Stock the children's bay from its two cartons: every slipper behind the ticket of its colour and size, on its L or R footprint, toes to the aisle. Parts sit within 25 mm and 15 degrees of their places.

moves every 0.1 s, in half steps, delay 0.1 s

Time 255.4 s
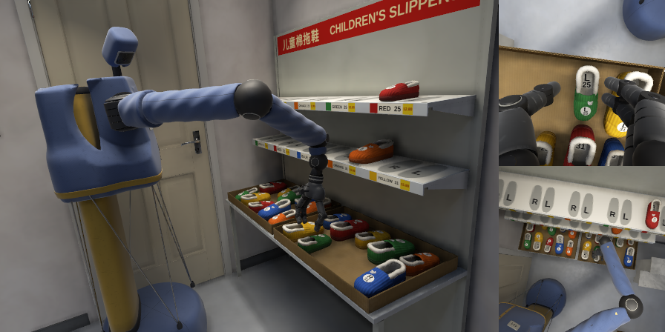C514 R550649557478597488451500587072t500452677i515547678m485547678e502512502

R491516506
hold
hold
hold
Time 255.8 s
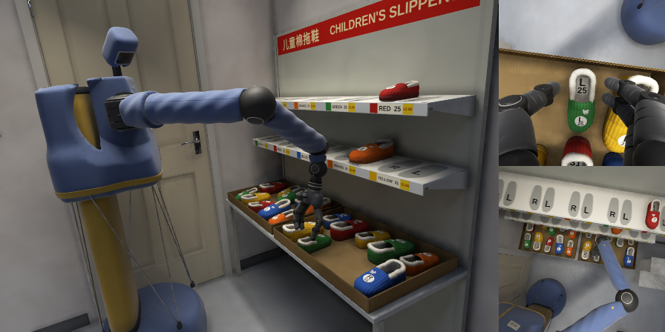C514 R548652558476596486451500587072t500452677i515547678m485547678e503513504

R498512503t500497500i500502500m500502500
R498530503
R498550503m500502500
R498560503
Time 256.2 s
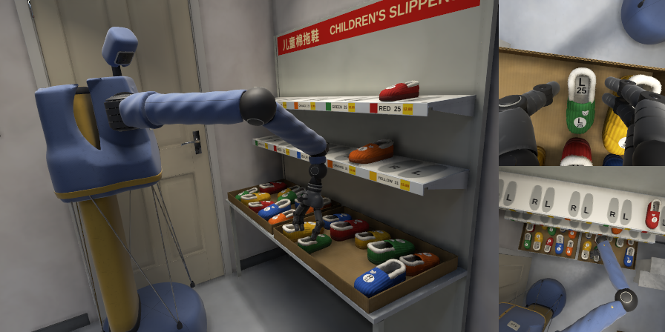C514 R548657558476596486451500587076t500450677i515548678m485548678e504517506

R496552502
R497536501
R497516501501498498500
hold
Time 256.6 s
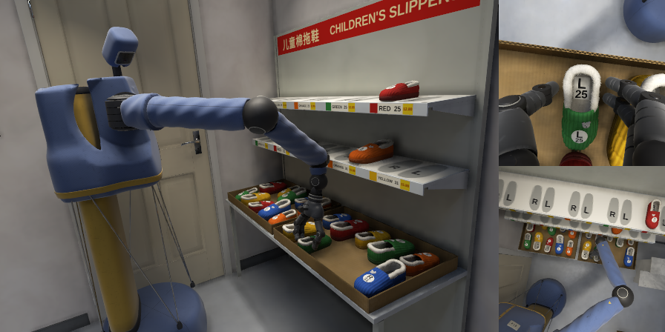C514 R548668558476596486451500587076t500450677i515549678m485548678e504523508

hold
hold
hold
Rt500508500i500492500m500492500
Rt500512500i500488500m500488500
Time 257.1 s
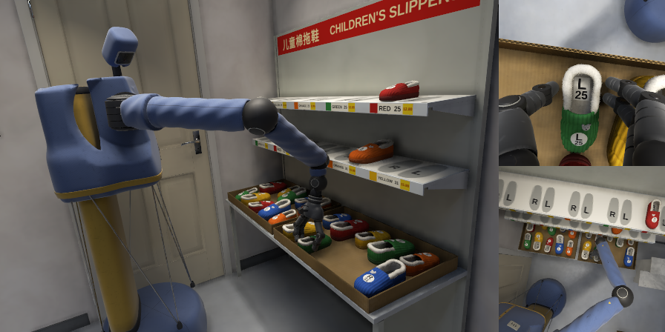C514 R548668558476596486451500587074t500451677i515548678m485547678e504523508

Rt500512500i500488500m500488500
Rt500512500i500488500m500488500
Rt500501500i500499500m500499500
Rt500507498i500496499m500495499
Rt500514496i500491497m500490497
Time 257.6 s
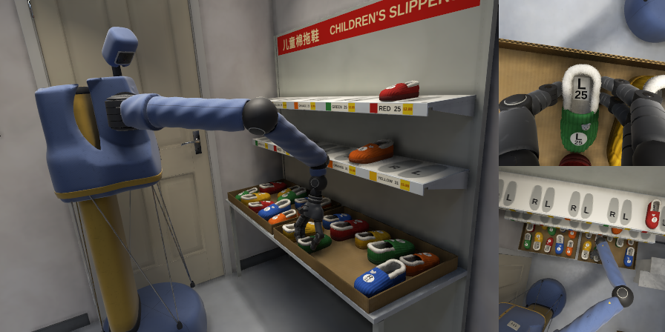C514 R548668558476596487451500587056t500460677i515539678m485539679e504523508

Rt500520495i500486497m500486497
R497490501t500518495
R497478501t500519495i500485497m500485496
R499458502e499478497
R499438502e500470493
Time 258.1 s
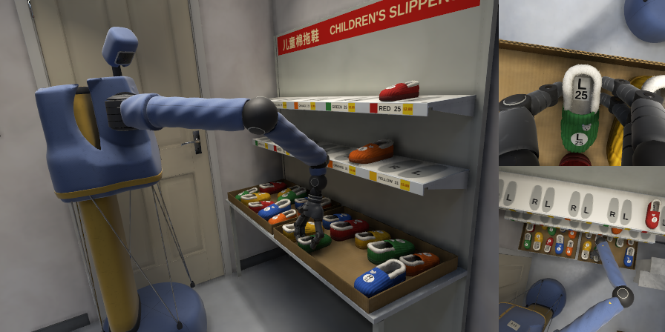C514 R548665558476596487451500587054t500461676i515538678m485538678e504520506

R497426501e496464488
R497422501e497462486
R499430502
R499452502
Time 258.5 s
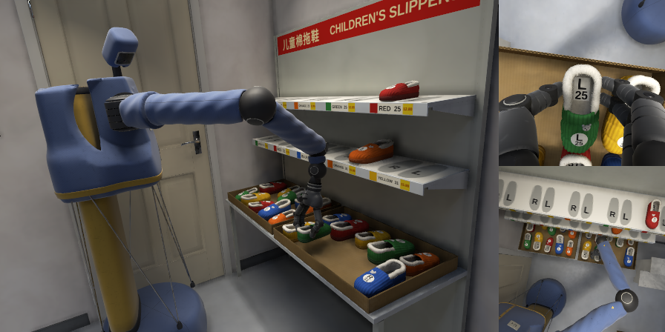C514 R548650558477596487451500587054t500461676i515538678m485538678e502511502

R499472502
R499486502
hold
hold
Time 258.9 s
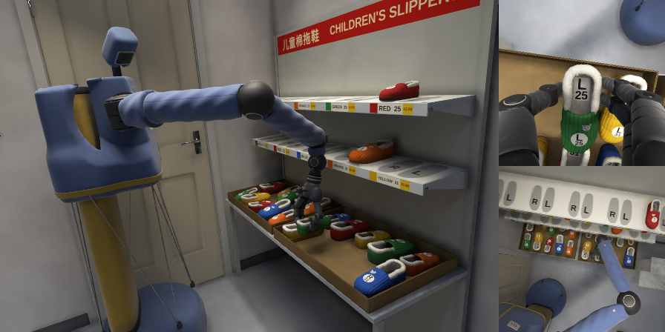C514 R548645558476596487451500587054t500461676i515538678m485538678e502509502

R499486502500494500500
R502474501500488500500
R504458501500478500500
R506448499500468500500e504466512
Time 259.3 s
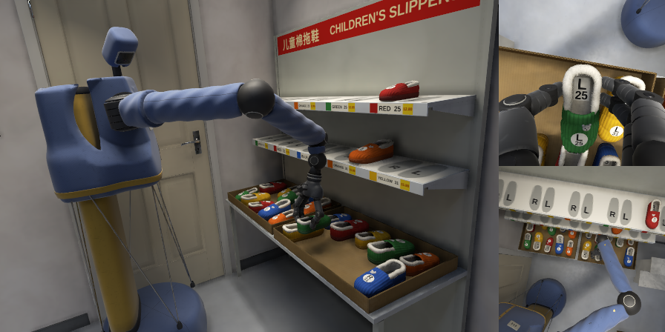C514 R549642558477596485445500584054t500461676i515538678m485538678e502506502

R510438500500462500500e506440523
R511434498500462500500e505434525
R510432500500462500500e500444517
R509434497500462500500
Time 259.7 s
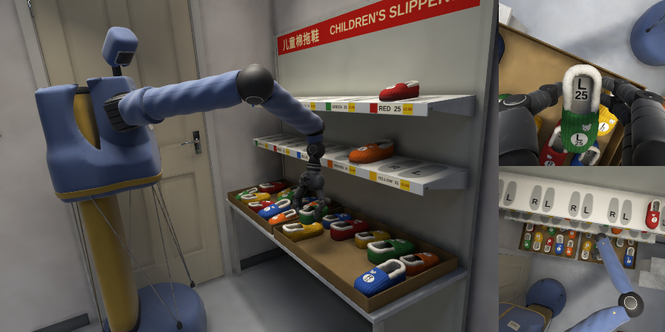C514 R551629558482596480424500566054t500461676i515538678m485538678e502493505

R509434497499460502500
R511434498499460502500
R510434500498462499500
R508434498498462499500e490458500
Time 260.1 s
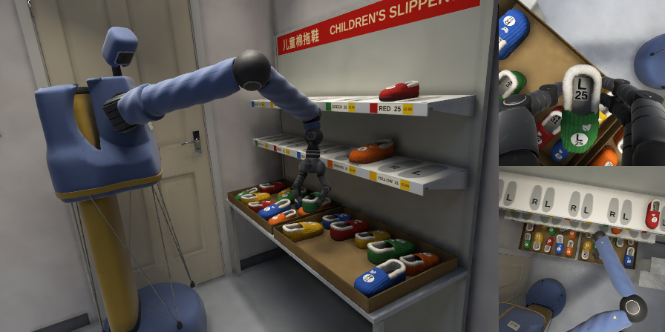C514 R554616557489596475408499540054t500461676i515538678m485538678e500484504

R509434497500462500500e488458499
R508434498500460500500
R509434497500460500500
R508434498499462502500
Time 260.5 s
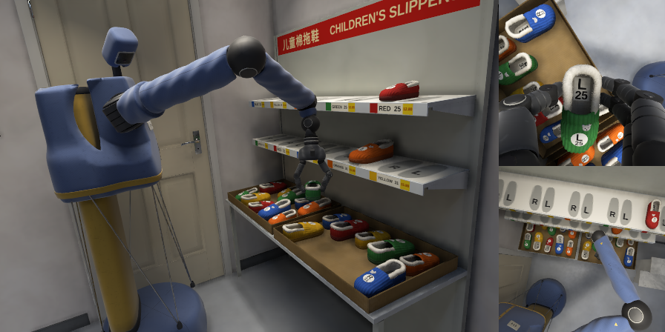C514 R557602556497596473401500511054t500461676i515538678m485538678e496474502

R508434498499462502500
R510434500500462500500
R509434497500462500500e480466486
R509434497500462500500e479464485
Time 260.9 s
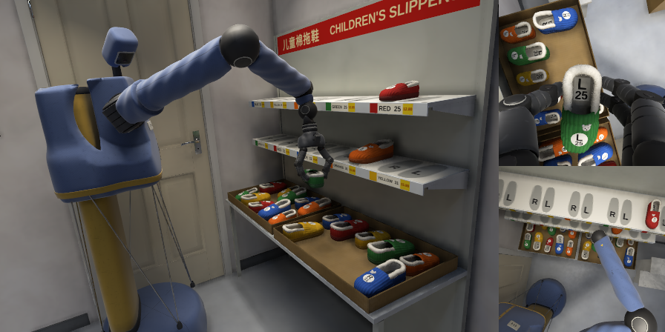C514 R559589555505596473402500482054t500461676i515538678m485538678e491466499

R508434498500462500500
R508434498500460500500
R509436497500460500500
R509434497500462500500
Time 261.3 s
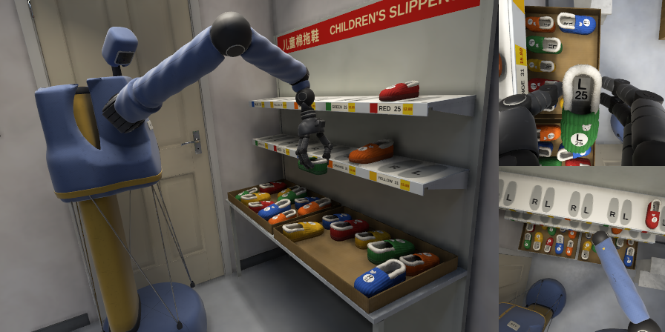C514 R562575554512596475411500454054t500461676i515538678m485538678e486459495

R509434497500462500500e473474479
R508434498500462500500
R508434498500462500500
R509434497500462500500
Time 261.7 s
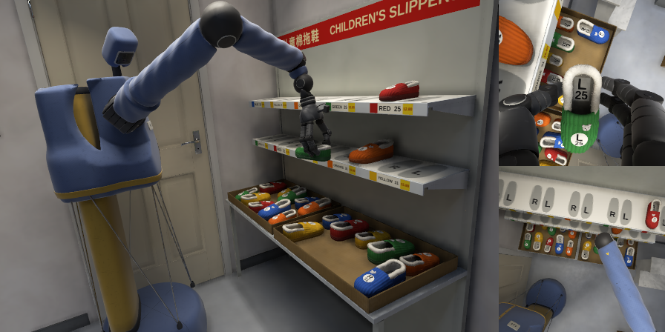C514 R565561554519596480428500431054t500461676i515538678m485538678e480454490

R511434495500460500500
R509434497500462500500
R509434497500462500500e476486479
R509434497500462500500e475484480
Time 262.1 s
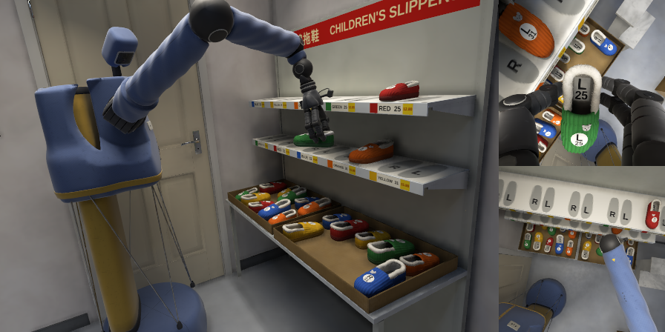C514 R567548552524596486451499413054t500461676i515538678m485538678e474450485

R509434497500462500500e476488481
R510434500500462500500e480490484
R511434498500460500500e481490485
R509434497502460501500e482490488
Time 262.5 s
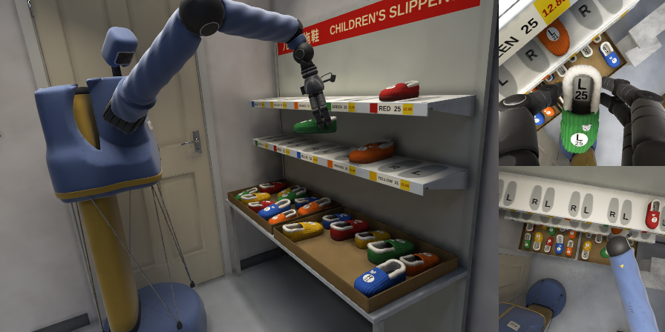C514 R570534552527596494479499402054t500461676i515538678m485538678e469446482

R511434495500462500500e484490489
R509434497501462498500e487490494
R509434497500460500500e488488496
R509434497500462500500e492486504
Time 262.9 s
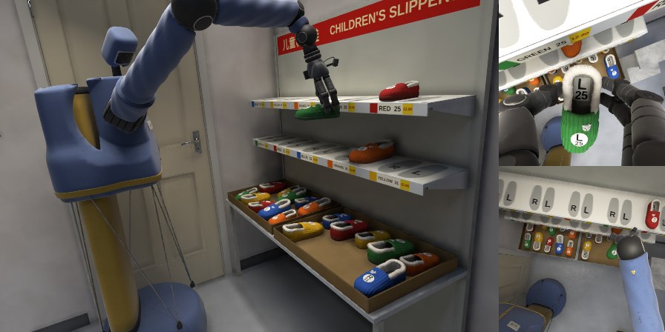C514 R573521551527596502509500400054t500461676i515538678m485538678e465443480

R513436499500464500500e494484508
R516440501500466500500
R534454511500470500500
R556468524500478500500
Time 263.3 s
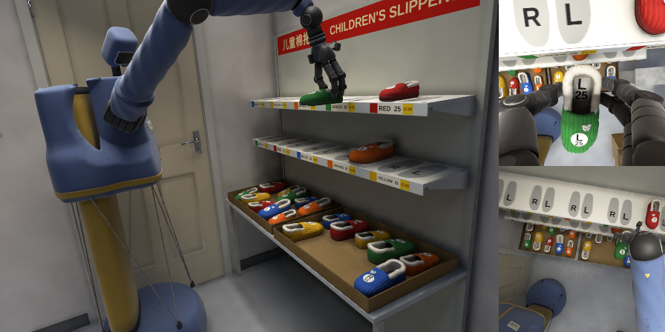C514 R577508550526596510535500406054t500461676i515538678m485538678e465438484

R579488537
R592498546
R598504548499500497500e566502601
R598504548e566508609
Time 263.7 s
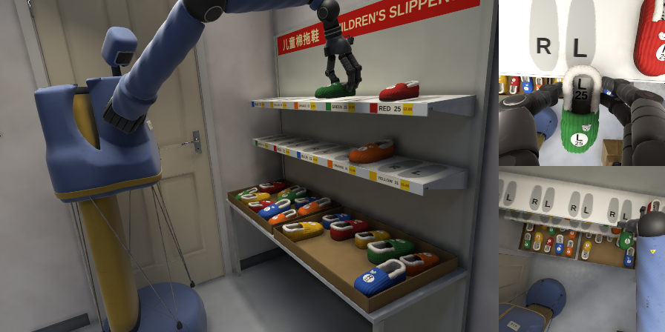C514 R595506559524596512542501409054t500461676i515538678m485538678e477436504

R596504547e568516617
R593506545
R583510542
R567514534
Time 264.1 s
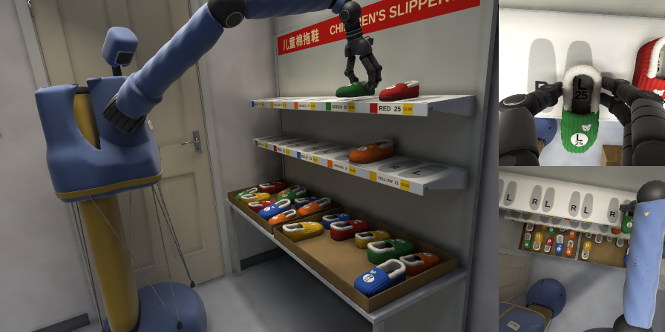C514 R616508568524596512542501409054t500461676i515538678m485538678e490440529

R541514521
R519514511
R504506501
hold
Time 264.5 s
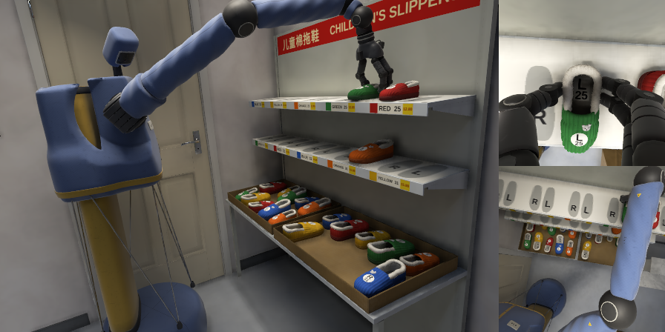C514 R625512572524596512542500409054t500461676i515538678m485538678e495444538

hold
hold
Rt500514497i500489498m500489498
Rt500505499i500496499m500496499
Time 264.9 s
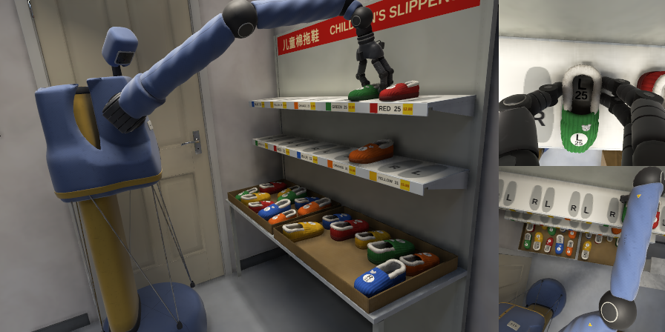C514 R625512572525596512542500409054t500461676i515538678m485538678e495444538

R496500502t500499500i500501500m500501500
Rt500498500i500502500m500502500
Rt500497500i500503500m500503500
Rt500496500i500504500m500504500
hold
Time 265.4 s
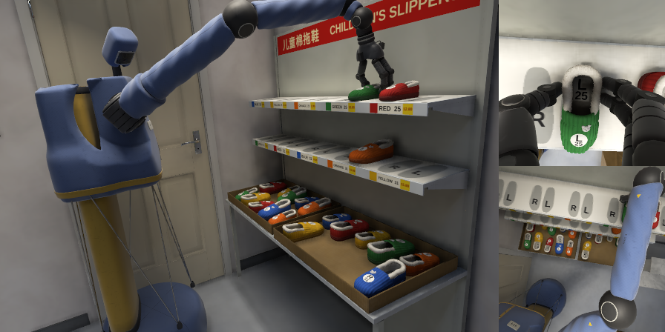C514 R625512572525596512542500409062t500457676i515541678m485542678e495444538

hold
R494492501
R496480502
R495462504e503494541
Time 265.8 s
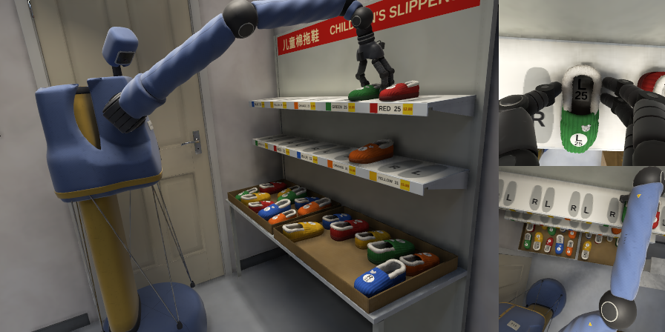C514 R625511572525596512542500409065t500455676i515543678m485543678e495443538

R493440503e495478553
R487424501e491472555
R468436490e483470510
R448464476e473470455
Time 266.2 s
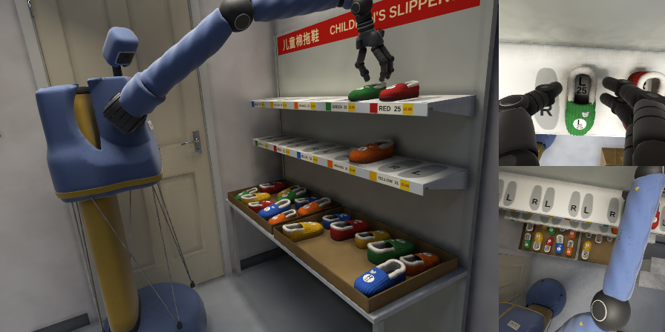C514 R623498572525596512542500409065t500455676i515543678m485543678e490435543

R425484461
R407494455
R397496456
R397494458
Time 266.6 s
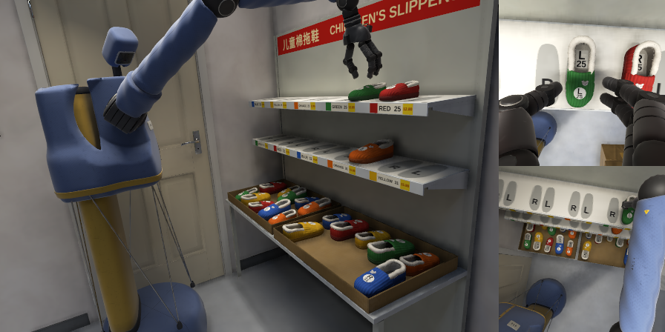C514 R605496562526596512542500409065t500455676i515543678m485543678e477428517

R398494461
R401498461
R402506466499504504500
R407516477500510507500
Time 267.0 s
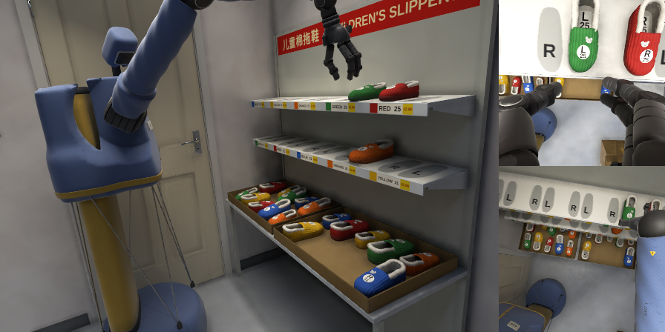C514 R584497554526596511541499409065t500455676i515543678m485543678e464428494

R427530501498520511500
R451546522496528512500e510504507
R467556541495532514500
R471560546496534512500
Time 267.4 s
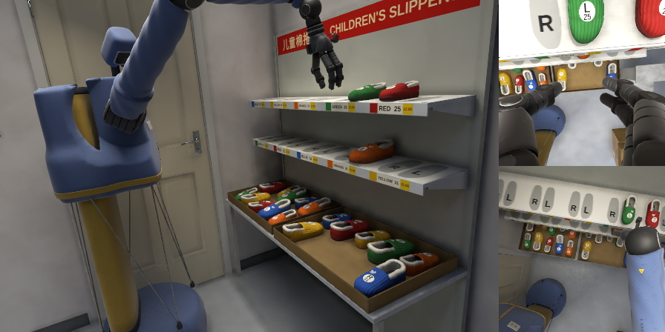C514 R572506556521598505523500403065t500455676i515543678m485543678e463429492

R472562544498536513500
R470560540498536513500
R469560542499536512500
R469560544501536513500
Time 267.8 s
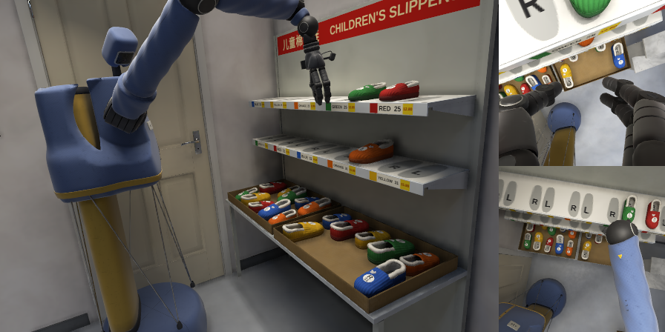C514 R566520565512599499496500400065t500455676i515543678m485543678e470432497

R471560546502536511500
R472560544502536511500e534528521
R472560541504536512500e534530518
R472560541505536511500e534536511
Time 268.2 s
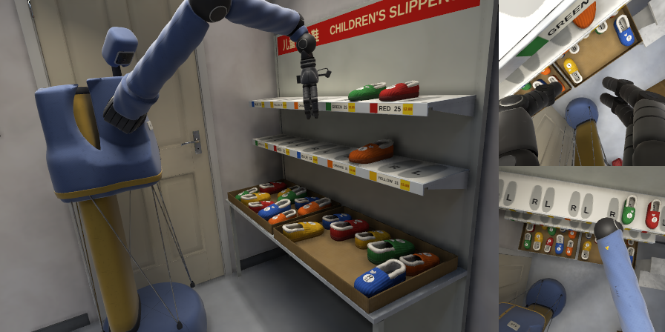C514 R560534574503600498469500405065t500455676i515543678m485543678e477437502

R470562543505536511500
R470562543506536512500
R472560541508536510500
R470560540508536510500
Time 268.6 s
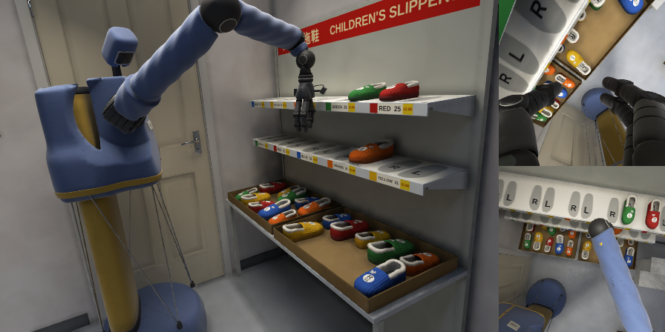C514 R555548584495600503444500417065t500455676i515543678m485543678e483446503

R470560540509536508500
R470560543509536508500e519550486
R469562542509536508500e519552484
R470560543510536507500e516558477
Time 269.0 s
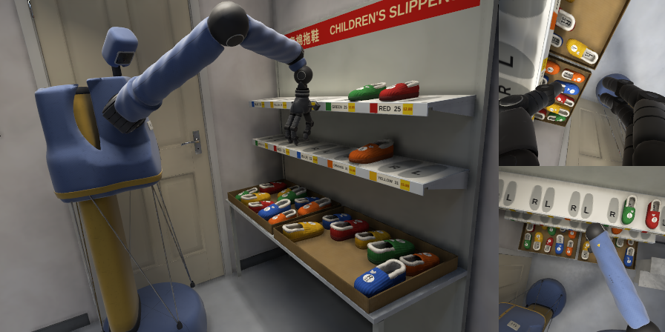C514 R549562593490599510424499435065t500455676i515543678m485543678e488456501

R472562541513534506500e516570470
R470562540513536506500e515580467
R470560540511536505500e511574466
R470562540512536504500e506566470
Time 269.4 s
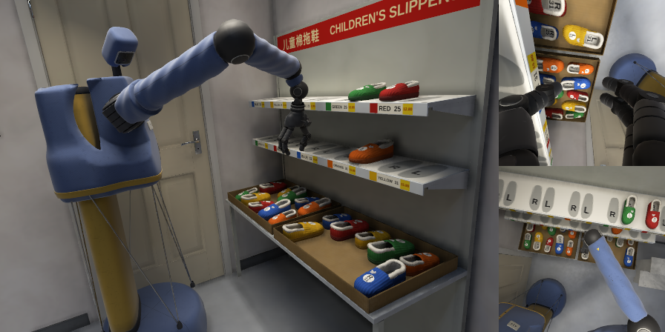C514 R543576601490597520409499458065t500455676i515543678m485543678e491470495

R469562542513536502500e503564471
R467562541513536502500e502564470
R470560540513536502500e500560471
R470562540513536502500e499558473
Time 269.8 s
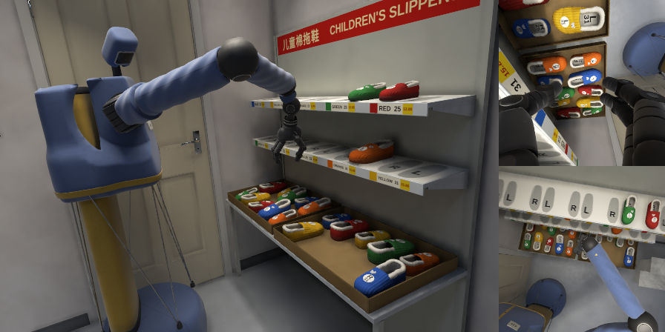C514 R537590611495595531401500484066t500455676i515543678m485543678e492482490

R470562540514536500500e499560477
R469562542514536497500e499558477
R467562541514536497500e502556489
R467562541514536497500
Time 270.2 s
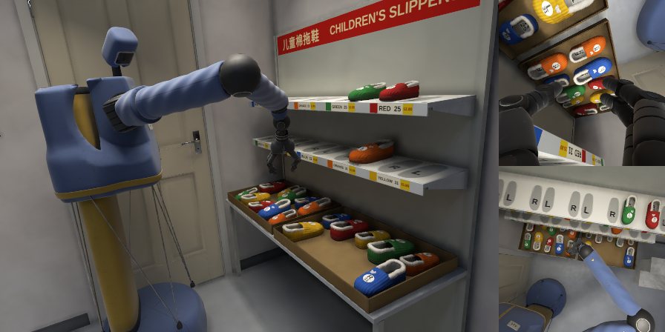C514 R531604620504592540401500511066t500455676i515543678m485543678e492493487

R467562541512536496500
R467562541512536496500
R469562542512536494500
R469564542512536494500e515556520
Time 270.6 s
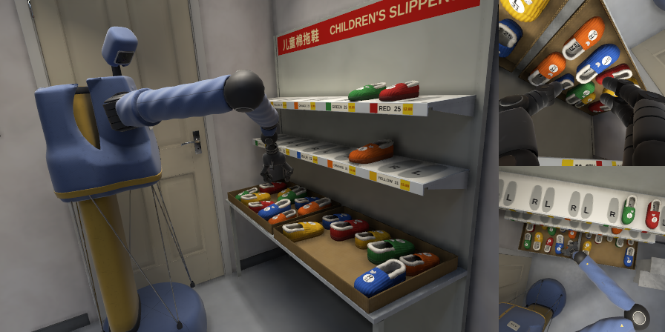C514 R525618628518588544407500538066t500455676i515543678m485544678e495505489

R469564542512536494500e519558525
R469562542511534491500e519560532
R468562543510536490500
R466566542510536490500
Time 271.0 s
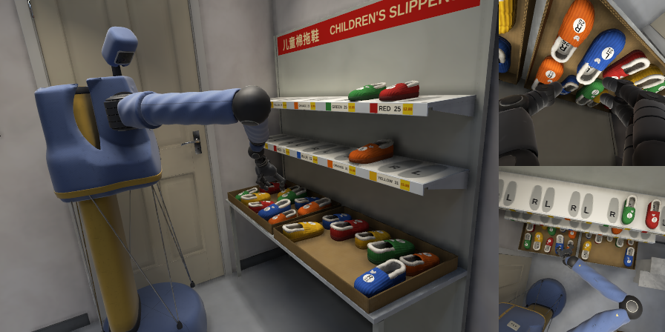C514 R519632638534583544421500561066t500455676i515543678m485544678e500517498

R468564543510536490500
R468562543508536488500e527576574
R469560542505534489500e527572584
R471556538505532489500e520574584
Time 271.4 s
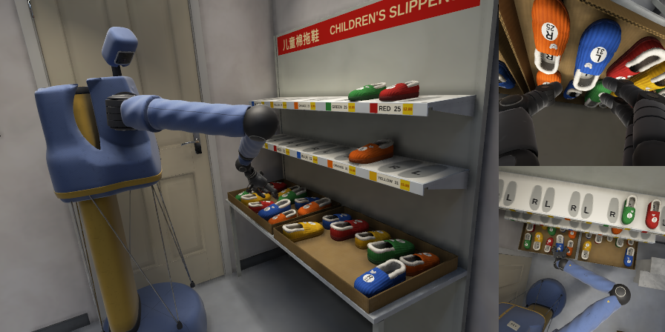C514 R513646646550578538440500580066t500455676i515543678m485544678e506532515

R477542530504524491500e512562564
R484526520502516494500e504546547
R490510510501508496500e504520522
R497502505e501506506
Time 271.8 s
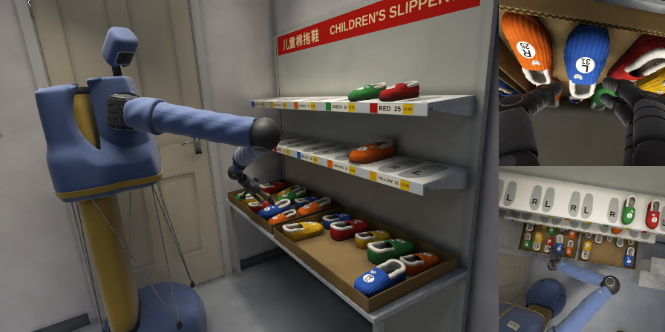C514 R510652651558574533451500587066t500455676i515543678m485544678e507542526

hold
hold
R496514502t500495500i500504500m500504500
R495534504t500487500i500513500m500513500
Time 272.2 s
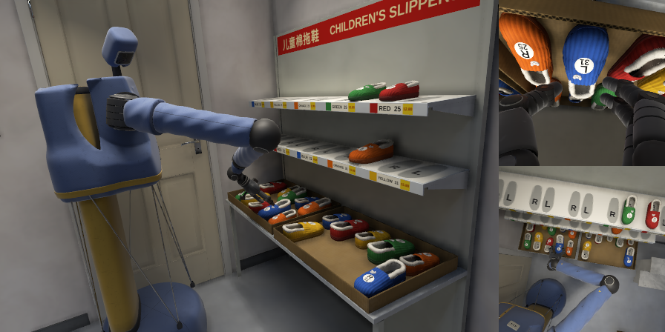C514 R510654651558574533451500587067t500454676i515544678m485544678e507543526

R495556504t500487500e499518509
R498568503500498500500e498518513
R498560503i500504500e498516513
R497544501t500499500e499510512
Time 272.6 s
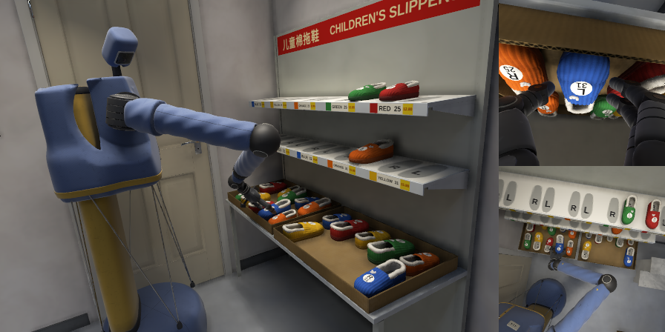C514 R510667652558575533450501587091t500442676i515556678m485556678e507548529

R497520501
hold
hold
Rt500505500i500495500m500495500
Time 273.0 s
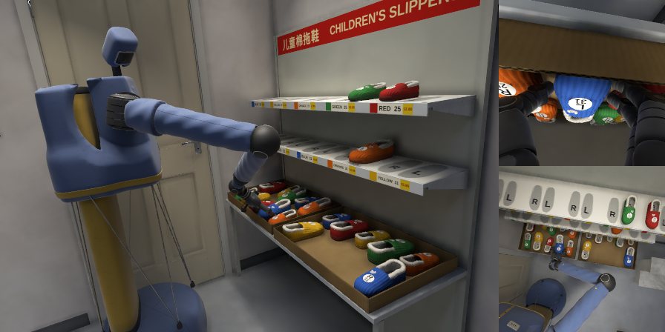C514 R510670652558574533450500587092t500442676i515556678m485556678e507548530

Rt500512500i500488500m500488500
Rt500512500i500488500m500488500
Rt500501500i500499500m500499500
Rt500507500i500496500m500496500
Rt500514498i500491499m500491499
Rt500520498i500486499m500486499
R499486502i500485499
